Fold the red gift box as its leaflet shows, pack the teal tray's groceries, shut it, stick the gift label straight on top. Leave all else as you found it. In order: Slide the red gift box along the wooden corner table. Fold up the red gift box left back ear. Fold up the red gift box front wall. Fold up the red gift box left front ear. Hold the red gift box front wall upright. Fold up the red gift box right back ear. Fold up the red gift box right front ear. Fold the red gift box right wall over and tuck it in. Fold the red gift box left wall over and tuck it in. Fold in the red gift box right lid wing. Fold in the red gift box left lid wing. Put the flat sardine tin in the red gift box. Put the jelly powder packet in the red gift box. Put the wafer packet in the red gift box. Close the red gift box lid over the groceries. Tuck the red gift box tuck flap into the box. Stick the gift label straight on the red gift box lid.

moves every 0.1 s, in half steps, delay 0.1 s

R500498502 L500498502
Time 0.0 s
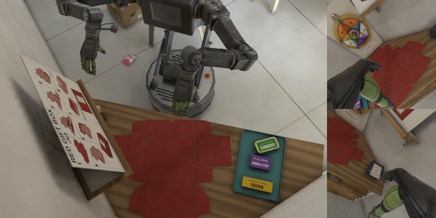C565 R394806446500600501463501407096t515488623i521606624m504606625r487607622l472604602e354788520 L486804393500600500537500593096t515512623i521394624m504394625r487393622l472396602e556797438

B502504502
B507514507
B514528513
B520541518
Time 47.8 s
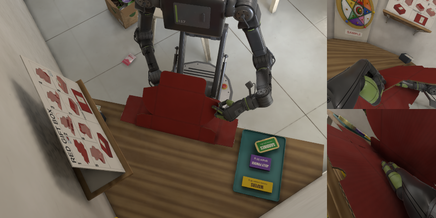C565 R476883409517591462528459413030t556604574i527645595m504654601r482645597l460623584e437855518 L524839400425551543555511583000t521456580i517453624m506456575r490460566l478461560e588848467

Rm500492509l500501498 L503524514492506497500t500501500
Rr502485515l500498502 L500510504t499500500i499499500
R499530506i500499502m500491509l500498503
Rm500491510r502484516
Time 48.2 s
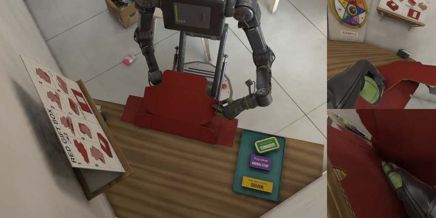C565 R476883409518591462527459413030t556604574i527644595m504655600r482646596l460623583e437855518 L525843403428554543558514580000t521456580i517452625m506456575r490460566l478461560e589848470

Rr501485515l500498503 L497496494504500500500i499498501
Ri500498502m500490510r501486514l500498503 L493470473512492501500e491496475
Rm500491509l500499501 L487442450520480504500i499499500e486492456
Rm500491509r501485514l500499502 L482438438524474505500e485490450
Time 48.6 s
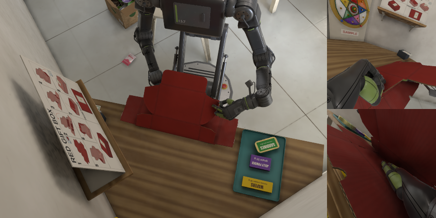C565 R476883409518591462527459413030t556604574i527644596m504654601r482646597l460623584e437855518 L524838400425551543554510583000t521456580i517451625m506456575r490460566l478461560e587847465

Rm500490510l500498502 L481448436525474507500
Ri499498502l500498502 L481460436525474507500i500501500
Rl500497504 L482470438523474506500i500502499
Rm500490510r502485514l500498502 L482478442523472506500i500501500
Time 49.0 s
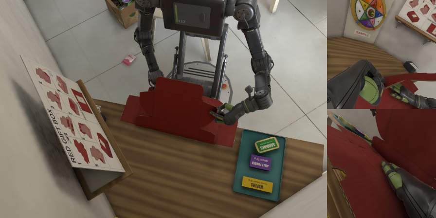C565 R476883409518591462527458413029t556604574i527644596m504654601r482645597l460623585e437855518 L520827386416540536537495593000t521456580i517451625m506456575r490460566l478461560e583845455

Rr502484514l500498503 L482482442523472506500
L481486436521472506500t501500500i500501500
Rm500490510l500497504 L481490434520474504500i500501500
Rl500498503 L480496438516480502500
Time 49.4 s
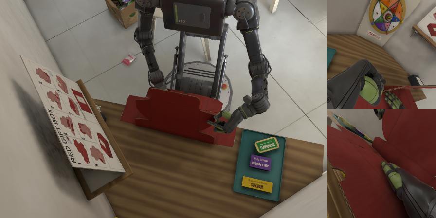C565 R476883409518591462527458413029t556604574i527643597m504654602r482645597l460623585e437855518 L516823373408531524519480596000t521456580i517452624m506456575r490460566l478461560e578843448

Ri500499502 L482500444512484499500
Rl500497503 L484506446510488499500
Rl500495505 L485508448508490499500
Ri500500501l500498502 L486508456506492499500
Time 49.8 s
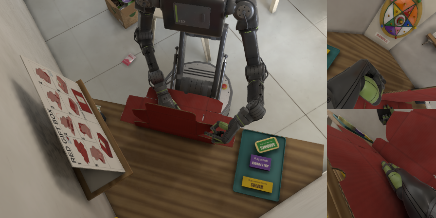C565 R476883409518591462527458413029t556604574i527644597m504653602r482645598l460623586e437855518 L512824360406529517509471595000t522456580i517453624m506456575r490460566l478461560e574839441

Rl500498502 L489508467506492499500t499500500
Rl500499501 L491508473506494499500
Ri500498502 L493508475504494498500
Ri500499500 L492510477504494498500
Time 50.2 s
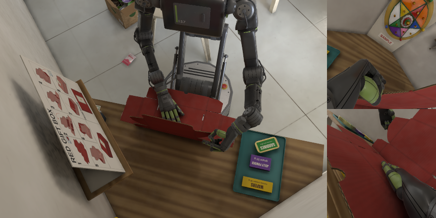C565 R476883408518591462527458413029t556604574i527643597m504653602r482644598l460623586e437855518 L510825353405529514504466594000t521456580i517453624m506456575r490460566l478461560e571837437

Ri500499501 L492510477504494500500
Ri500500499r501486513 L492510477504494500500
Ri500500499 L492512479504494498500
Ri500500499l500498501 L492512479504496498500
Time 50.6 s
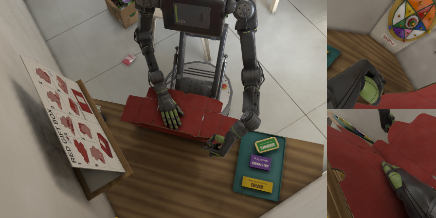C565 R476883408518591462527458413029t556604574i527643598m504653602r482644598l460623585e437855518 L508828348405528511500463593000t521456580i517453624m506456575r490460566l478461560e569835435

Ri500500499 L494512479504496500500
Ri500500498 L494514479504494500500
Ri500500498m500491510l500497502 L494514479504494500500
Ri500501497l500498502 L495508487
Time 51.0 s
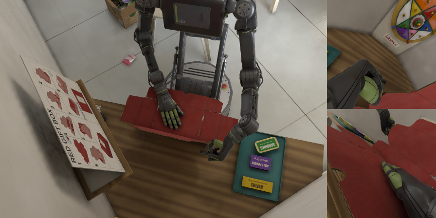C565 R476883408518591462527458413029t556604574i527643598m504653602r482645598l460622585e436855518 L507831344404528509497461592000t521456580i517453624m506456575r490460566l478461560e566834433

Ri500502496l500499501
Ri500502496m500492508l500499502
Ri501503494
Ri501504493l501498503 Lt501500500
Ri501504492
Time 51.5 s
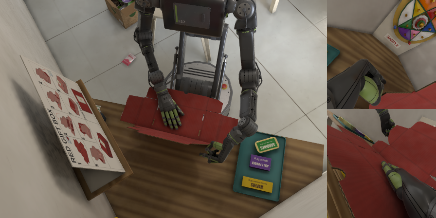C565 R476883409518591462527458413030t556604574i527645596m504654601r482645597l460623585e436855518 L507831343404528508496460592000t521456580i517453624m506456575r490460566l478461560e566834433

Ri500503495m500490510 L498500498
Ri500501499l500498503 L498502496
hold
Ri500500499m499490510
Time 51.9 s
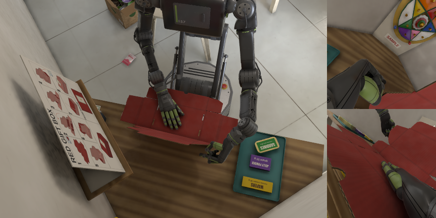C565 R476883409518591462527458413031t556604574i527646594m505654601r483645597l460623585e437855518 L507832342404528508496460592000t522456580i517453624m506456575r490460566l478461560e566833432

Ri500499500l500498502
Ri500498502r501485514 Lt499500500
Ri500498503 L501502494498500498500
L506508485498502498500
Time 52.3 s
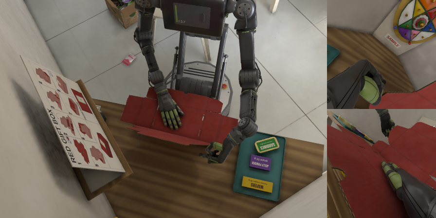C565 R476883409518591462527458413030t556604574i527644595m504654601r482645597l460623585e437855518 L507832342404528508496461592000t521456580i517453624m506456575r490460566l478461560e566833432

L512510477496504496500
Rm499489510 L516510478494506495500
Ri500500499 L526506483490508495500
L540498486485512492500
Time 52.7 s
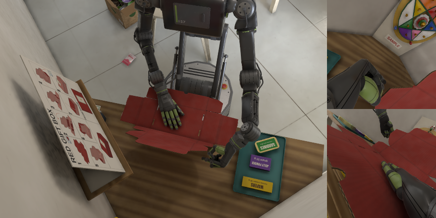C565 R476883409518591462527458413029t556604574i527644596m504653601r482645597l460623585e437855518 L511834338406532511499465594000t521456580i517453624m506456575r490460566l478461560e567830429

Ri500499500m499489511 L543494490481516490500
Rm500488512r501485515 L537494496479518490500
Rl500498502 L528510505479520488500
Ri500499501m500489512 L520528516477520486500
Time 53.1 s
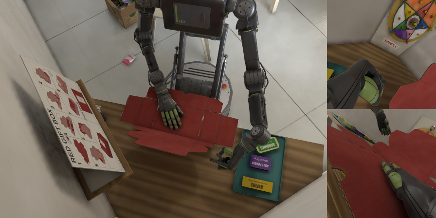C565 R476883409518591462527458413029t556604574i527643596m504653602r482645597l460623585e437855518 L519834337411541517509479597000t521456580i517453624m506456575r490460566l478461560e571826427

Ri500500501r501484515 L515548526479520486500
Ri500499501r501483516 L515568530481518486500
Ri500500501 L513582533485514486500
Rm499488511r501482515 L510586535489510489500
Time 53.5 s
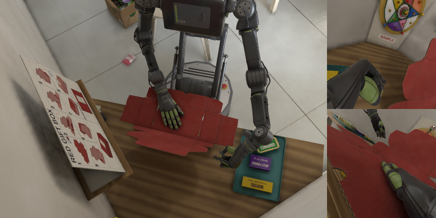C565 R476883409518591462527458413029t556604574i527643596m504654602r482645598l460623585e437855518 L523849344418553522521492598000t521456580i517453624m506456575r490460566l478461560e574831431

Ri500499502r501482516 L507566527493506493500
Ri500500501r501482515 L501532512496502496500
Rm500490510r501486512
Ri500501499l500499502
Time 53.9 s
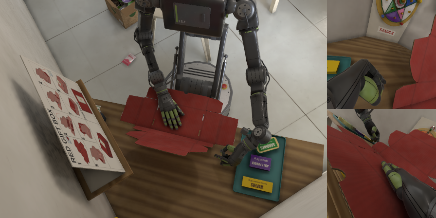C565 R476883408518591462527458413029t556604574i527644597m504653603r482644598l460622586e437855518 L524858348421557522523495597000t521456580i517453624m506456575r490460566l478461560e574834435

Rm500490509
Ri500499501 L490504503494506497500
Ri500499501l500497503 L473510509485514490500
Ri500498502m500489511l500496504 L462512518481518486500
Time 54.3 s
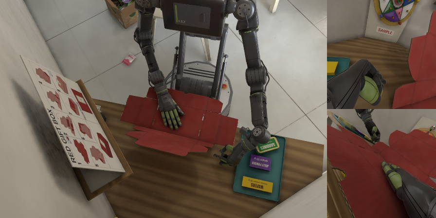C565 R476883408518591462527458413029t556604574i527644597m504653602r482645597l460623585e437855518 L522859349424560523528499596000t521456580i517453624m506456575r490460566l478461560e573835435

Ri500499500m500488511 L461510524483518486500
Rl500499501 L471504529489516491500
L483496530499508494500
Ri500499501m500488512r501486513 L497488532510502497500
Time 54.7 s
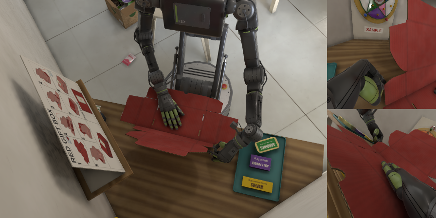C565 R476883408518591462527458413029t556604574i527643596m504653602r482645597l460623585e437855518 L516860355431568525538504593000t521456580i517453624m506456575r490460566l478461560e573837438

L508484537524498501500
L512484537532494503500
Ri499499502m500489511 L509486533534492506500
Rr502486514 L501488532536490506500i500499500
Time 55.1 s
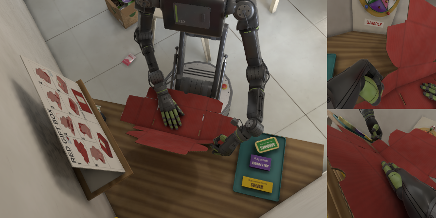C565 R476883408518591462527458413029t556604574i527643597m504653602r482645597l460623585e437855518 L518857363429560536534486593000t521456580i517452624m506456575r490460566l478461560e577838441

L494488536534488504500
Ri500500501 L484486539526488501500
Rr501486513 L472482539516486498500i500498501
Rr501485513 L460486534506484497500i500499501
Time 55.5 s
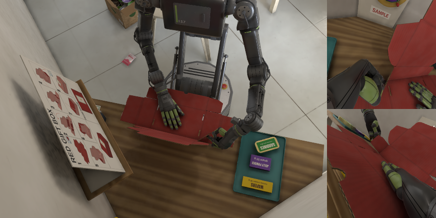C565 R476883409518591462527458413030t556604574i527644597m504654602r482645597l460623585e437855518 L515853371425553539525468591000t521456580i517453624m506456575r490460566l478461560e578841445

Ri499500500m500489512 L453490527498480498500i499497501
Ri500499501 L450496521492476501500
L452502515490470503500i500499500
Ri500499500m500487512 L457506510494466503500
